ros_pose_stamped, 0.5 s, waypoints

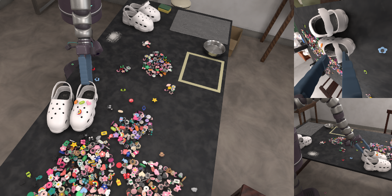R 715 -181 857, 58 -18 -79, -68 44 -59, 55. Camera 1534 -355 1733, -53 35 -77, 46 88 9
pose: {position: {x: 0.7148, y: -0.1812, z: 0.8575}, orientation: {x: -0.476, y: 0.819, z: -0.235, w: 0.219}}
gripper: {position: 0.0548}

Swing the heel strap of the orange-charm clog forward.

pose: {position: {x: 0.7503, y: -0.1998, z: 0.8925}, orientation: {x: -0.478, y: 0.830, z: -0.202, w: 0.204}}
